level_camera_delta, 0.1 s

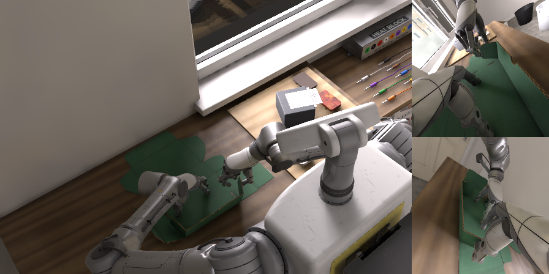R -34 1547 1136, -11 99 0, -99 -11 -10, 17, tips 16 27 122, 18 74 123, 7 47 80, -11 44 72. L -175 1587 1105, 4 100 2, -69 4 -73, 104, tips 8 13 132, 25 -111 135, 7 -113 135, -11 -44 71. Base. Camera 2383, -6 75 66, 100 8 0

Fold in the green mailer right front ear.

R481498492500484498499t501502499i499500501m500500500r499500500 L499519498498500499490t501492501i500498500m497502502r500500499 B500500500
